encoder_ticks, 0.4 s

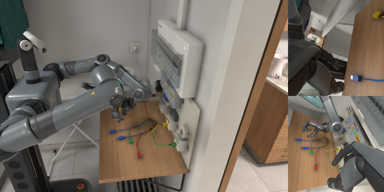R joints 107 110 -84 100 -50 79 140, 455 -301 334, 4 -7 -100, 58 81 -4, 18, tips 17 22 123, 26 70 125, 6 44 75, -13 40 67. L joints 99 29 -102 66 -40 113 2, 437 -2 102, -35 -24 -91, 74 -66 -11, 18, tips 16 -23 124, 26 -70 125, 6 -43 75, -13 -40 67. Torso joints 594. Base. Camera 420 -981 815, 15 85 -50, 99 -16 3
3260,3296,1088,3190,1483,2945,3645,18,17,22,123,26,70,125,6,44,75,-13,40,67,3174,2383,885,2797,1595,3328,2066,18,16,-23,124,26,-70,125,6,-43,75,-13,-40,67,594,0,0,2048

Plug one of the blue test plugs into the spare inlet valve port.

3260,3296,1089,3189,1483,2945,3645,18,16,23,123,25,70,125,6,44,74,-13,40,67,3245,2319,775,2811,1568,3315,1869,18,17,-22,124,26,-71,125,6,-43,74,-13,-40,67,594,0,0,2048
